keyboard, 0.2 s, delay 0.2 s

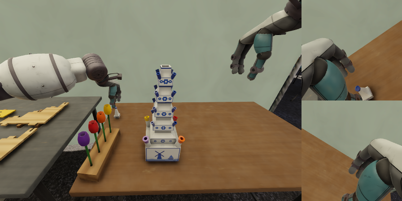R 324 102 406, 0 100 1, 0 -1 100, 49, tips 21 23 153, 29 93 154, 6 93 154. L -205 328 599, 0 100 -1, -2 -1 -100, 54, tips 21 -21 153, 30 -96 154, 6 -95 154. Head 10 28. Camera 1245, 0 47 88, 100 0 0

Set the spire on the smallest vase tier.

L> f5
